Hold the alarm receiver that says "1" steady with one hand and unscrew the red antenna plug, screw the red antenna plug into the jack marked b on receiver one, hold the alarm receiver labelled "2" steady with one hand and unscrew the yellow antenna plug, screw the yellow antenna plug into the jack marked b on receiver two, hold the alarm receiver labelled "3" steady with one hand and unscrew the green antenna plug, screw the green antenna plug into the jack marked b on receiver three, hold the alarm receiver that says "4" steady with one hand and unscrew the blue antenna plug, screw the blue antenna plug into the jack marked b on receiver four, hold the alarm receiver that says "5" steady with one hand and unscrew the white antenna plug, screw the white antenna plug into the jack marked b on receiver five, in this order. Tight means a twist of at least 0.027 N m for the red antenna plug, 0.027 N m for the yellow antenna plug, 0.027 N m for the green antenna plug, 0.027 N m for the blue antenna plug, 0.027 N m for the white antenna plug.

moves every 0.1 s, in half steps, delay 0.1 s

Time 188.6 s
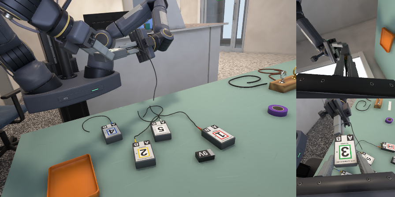C523 R467523386549566557575500434054e374457391 L475522402434501425543582463007e515485515

L498500500420502410500
L496500500430500422500
L496498502444500434510
L498498502468500462507
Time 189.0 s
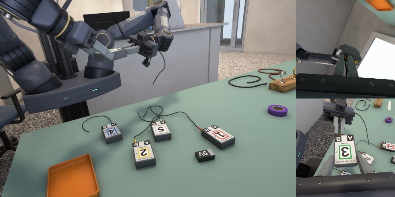C523 R467523386549566557575500434054e374457391 L475522401434500425574515435007e518495519

L498498500488500488500
hold
L498498500500500500500
hold
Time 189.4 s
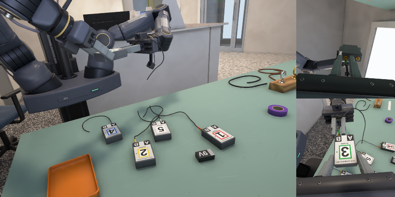C523 R467523386550566557575500434054e374457391 L475522401434500425575500434014e518497520

hold
L496500502
hold
hold
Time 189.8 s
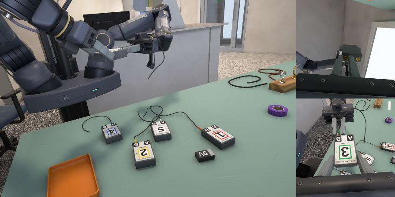C523 R467523386550566557575500434054e374457391 L475522401434501425575500434014e518497520

hold
L498498500506500506500
L498498500534500538500
L498498502562500572500
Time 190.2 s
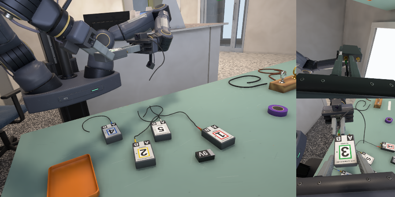C523 R467523386550566557575500434054e374457391 L475522401434501425575507434014e518495519

L498498502576500588500
L498498500580500592500
L498498500582500592500
L498498500582500592500
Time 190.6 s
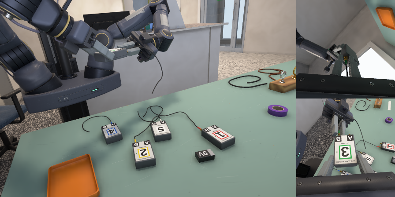C523 R467523386550566557575500434054e374457391 L475522401434500425546579460014e514484514

L496498502582498592500
L498498500580498592500
L498500500578500590500
L498500500580500594500
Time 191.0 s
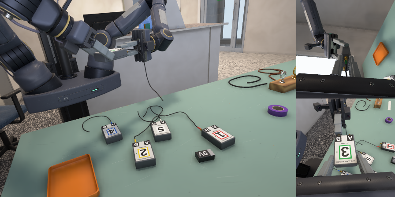C523 R467523386550566557575500434054e374457391 L475522401434501425482597516014e510476509

L498498502580500592500
L496498502580500590500
L498498500580498592500
L498498500580498592500
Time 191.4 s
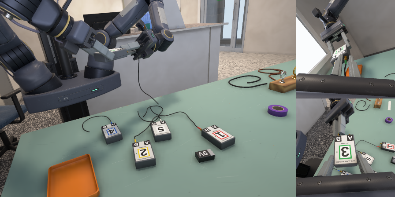C523 R467523386550566557575500434054e374457391 L475522401434501425432542561014e507471505

L498500502580500590500
L498498502580500590500
L498498502580500592500e492492488
L498498500580498592500
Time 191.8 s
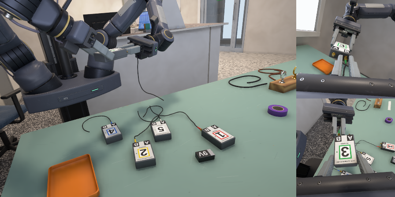C523 R467523386550566557575500434054e374457391 L475522401434501425433456559014e504468502

L498500500582498594500
L496498502580500592500
L498500502582500594500
L498498500578500588500
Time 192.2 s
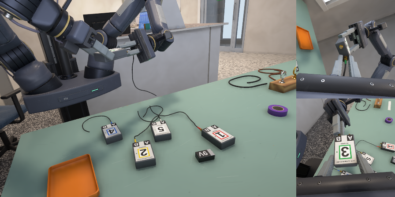C523 R467523386550566557575500434054e374457391 L475522401434500425484402514014e502466499

L498498500570500578500
L498498502556498564486
L498498502532498538500
L498500502512500514500
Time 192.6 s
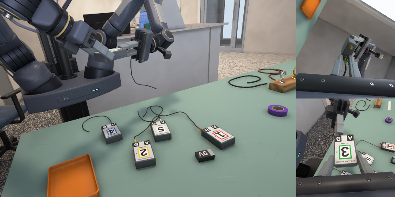C523 R467523386550566557575500434054e374457391 L475522401434500425536412468014e501464497

hold
hold
hold
hold
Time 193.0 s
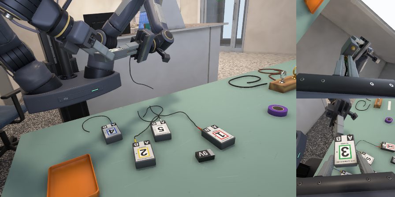C523 R467523386550566556575500434054e374457392 L475522401434500425538414466007e501464497

hold
L498498502468500462500
L498498502436500424500e510510512
L498498502420500408500
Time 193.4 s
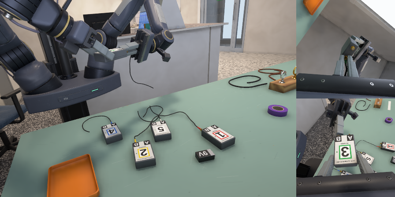C523 R467523386550566557575500434054e374457391 L475522401434501425522404480007e501465499

L498498500418502406500
L498498500418502406500
L496498500420500408500
L496500502420500410500
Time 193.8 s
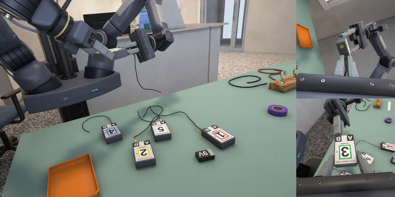C523 R467522386550566557575500434054e374457391 L475522401434501425457418537007e503467501

L498498502418502408500
L498498502420502408500e516518516
L498498500418500406500
L498498502420500408500
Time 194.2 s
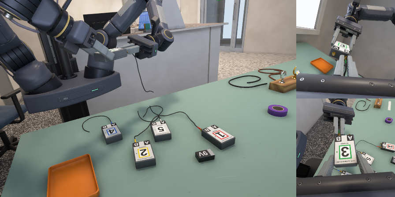C523 R467522386550566557575500434054e374457391 L475522401434501425425494566007e506470504

L498498502420502408500
L496498500418502408500
L496498500418502408500
L498498502420500408500
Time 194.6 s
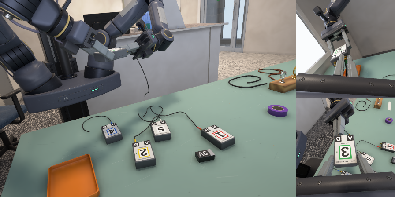C523 R467523386550566557575500434054e374457391 L475522401434500425449573546007e509474508

L498498502418500406500
L498498502420502408500e520536522
L498498500420502408500
L496498502418502406500
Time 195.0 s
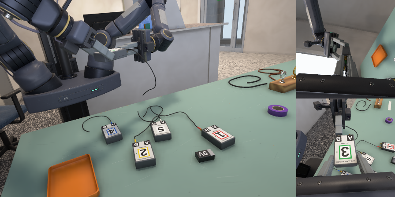C523 R467522386550566557575500434054e374457391 L475522401434501425511599491007e513481512

L496498502418500406500
L496498502420500408500
L498500500422502410500
L498500500428502420500
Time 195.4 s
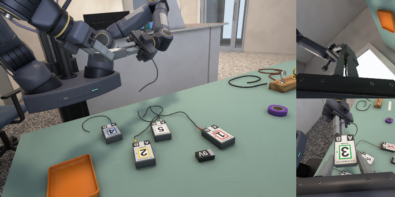C523 R467523386549566557575500434054e374457391 L475522401434501425565550444007e516490517

L498498500442502434510
L496498502466500460507
hold
hold
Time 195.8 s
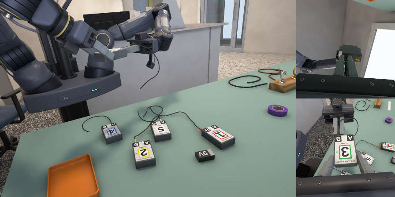C523 R467523386549566557575500434054e374457391 L475522401434501425575500434007e518496520

L498498500
hold
hold
hold
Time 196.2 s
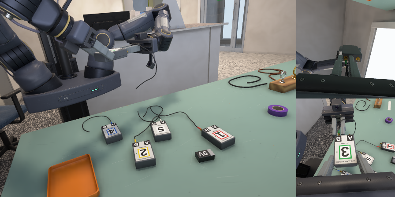C523 R467523386550566557575500434054e374457391 L475522401434501425575501434014e518496519

L498498502504500506500
L498498502532500538500
L496498502562500572500
L496498500578500588500
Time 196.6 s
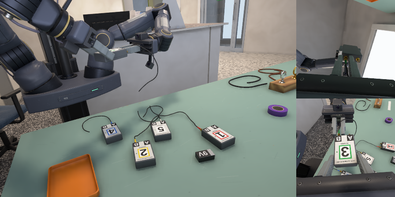C523 R467523386550566557575500434054e374457391 L475522401434500425573525436014e517492518

L498500500580500590500
L498500500580498590500
L498498500580498592500
L498498502580500592500
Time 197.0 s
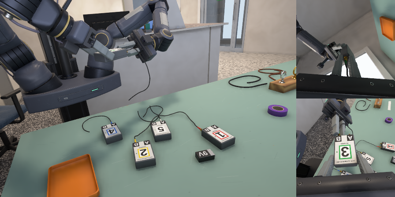C523 R467523386550566557575500434054e374457391 L475522401434501425532591473014e513481513

L498498502580500592500
L498498500580500592500
L496500500580500590500
L498500500580498590500
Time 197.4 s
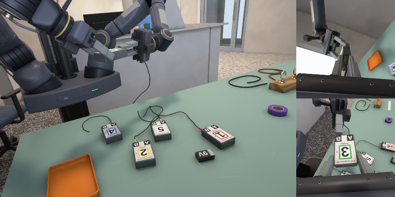C523 R467523386550566557575500434054e374457391 L475522401434501425467590530014e509474508

L498498502582498594500
L498498502580498592500
L498498502580500592500
L498498500580500592500
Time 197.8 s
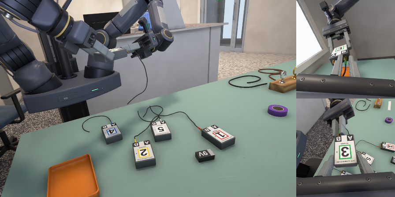C523 R467523386550566557575500434054e374457391 L475522401434501425427521565014e506470504

L498498500580498592500
L496500500580498592500
L496498502580500592500
L498498502582500592500
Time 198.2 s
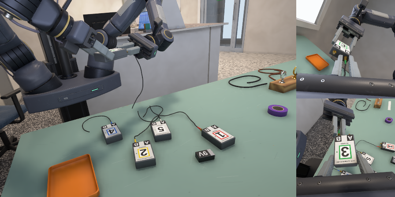C523 R467523386550566557575500434054e374457391 L475522401434501425441437551014e504467501

L500498502580498592500e494494490
L498500500580498592500
L498500502580500592500
L498498500570500580500
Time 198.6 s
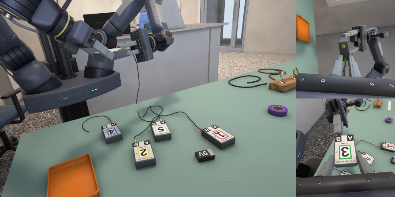C523 R467523386550566557575500434054e374457391 L475522401434501425500400499014e502465498

L498498500558500566486
L496498502534500538500
hold
hold
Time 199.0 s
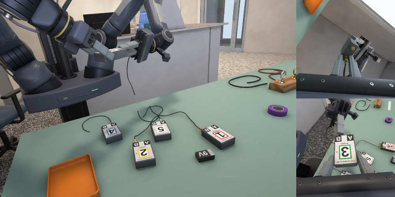C523 R467523386550566557575500434054e374457391 L475522401434501425538414466008e501464497

hold
hold
hold
hold
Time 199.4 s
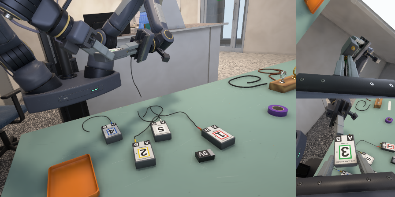C523 R467523386550566557575500434054e374457391 L475522401434501425537414466007e501464497

L498498500470500466500
L498498500442500432500
L498498502428500418500
L498498502428500418500e512514512
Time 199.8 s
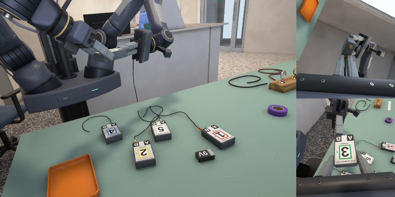C523 R467522386550566557575500434054e374457391 L475522401434501425508401491007e502465498

L498500500426500416500
L498498500428502416500
L498498502428502418500
L498498502426502416500
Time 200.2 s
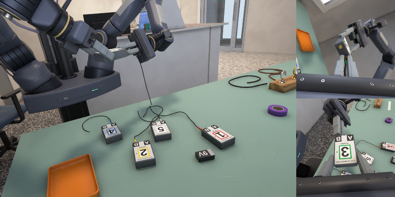C523 R467522386550566557575500434054e374457391 L475522401434501425452423541007e504467501

L498498502426500416500
L498498500426500416500
L498498500428502418500
L498498502426502416500e516522516
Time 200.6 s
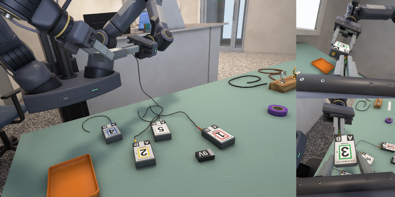C523 R467522386550566557575500434054e374457391 L475522401434501425425492566007e505469503

L498498502426502416500
L498498502426502416500
L496498502426502416500
L496498502428500420500
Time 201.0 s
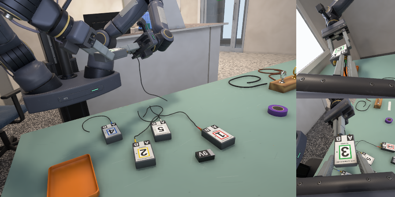C523 R467522386550566557575500434054e374457391 L475522401434501425445567549007e508473507

L498498502442500436500
L498498502456502450500
L498498500468502462500
L496498500476500472500
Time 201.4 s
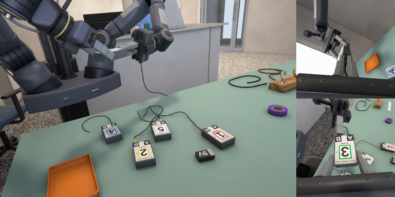C523 R467523386550566557575500434054e374457391 L475522401434501425481597517008e510476509

L498498502486500484500
hold
hold
hold
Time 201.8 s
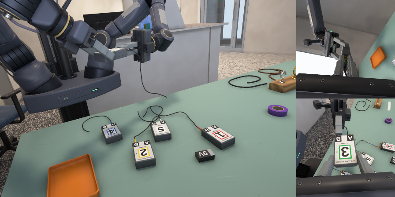C523 R467523386550566556575500434054e374457391 L475522401434501425491599509008e511477510

L498498500500500500514
hold
hold
hold
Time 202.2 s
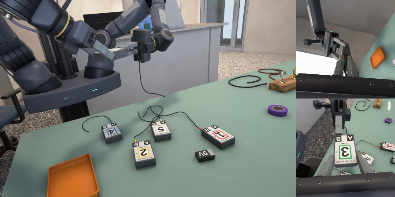C523 R467523386550566557575500434054e374457391 L475522401434501425491599509020e511477510

L498500502506498506500
L502500508530498532500
L506498512552496558540
L504498510564494568540
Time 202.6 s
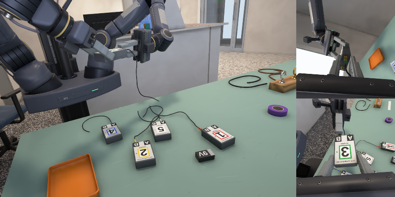C523 R467523386550566557575500434054e374457391 L476522402434501425476594523029e509474509

L502498506570490570538
L498498502574490568500
L498498500578490566500
L504498496582490562500
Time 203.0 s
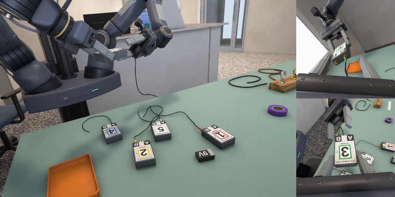C523 R467523386550566557575500434054e374457391 L476522403437509423435549559074e502465507

L508498492578492550500
L510498490558496522500
L508500488538498494500
L500500484530498478500
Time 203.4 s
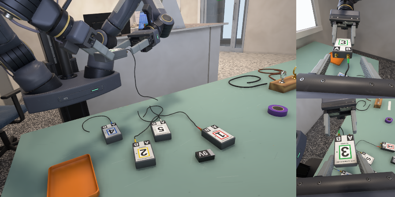C523 R467523386550566557575500434054e374457391 L478522401436529429425500567074e494458503

L488498480530500474500
L478498474528500474500
L472500470526500476500
L468498468520500480500
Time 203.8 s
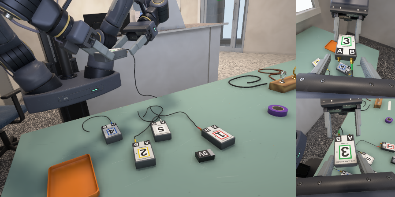C523 R467523386550566557575500434054e374457391 L476522396444554437425499566074e487452498

L470498470516500486500
L480498480510498490500
L486498488504500494460
L494498496502500498460
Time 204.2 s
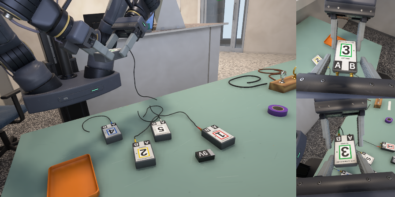C523 R467523386550566557575500434054e374457391 L471522391450565443425500566074e484451493

L498500500500500500460
hold
L496500502500500500460
L496498502500500500460
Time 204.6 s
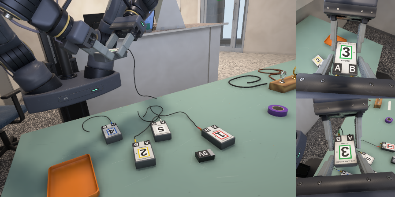C523 R467523386550566557575500434054e374457391 L470522390450566443425500566054e484451493

L498498502500500500490
L498498502500500500490
L498498502500500500490
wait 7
R500498500500500500520
hold
hold
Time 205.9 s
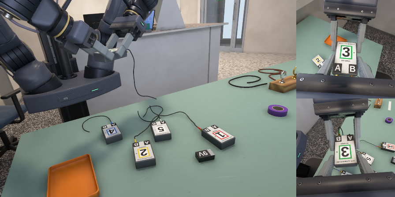C523 R467522386549566557575500434054e374457391 L470522390450566443425500566054e484451493

hold
hold
hold
R494496500
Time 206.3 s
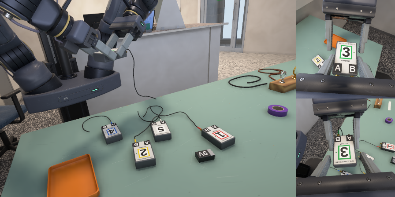C523 R467522386550566557575500434074e375457391 L470522390450566444425500566054e484451493

R482480486
R470464472
R464458466498500500500
R460460466 L504502504500498500500
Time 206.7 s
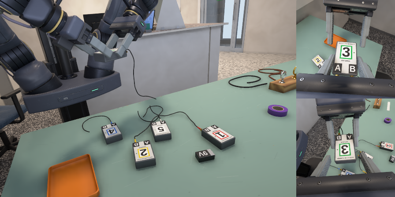C523 R463518382550566557575500434074e371456392 L470522390450566444425500566054e484451493

R460468472 L526512512504486498500
R466478480498500502500 L550524522506472496500
R480488490 L574536534506460496500
L592546544506452496500
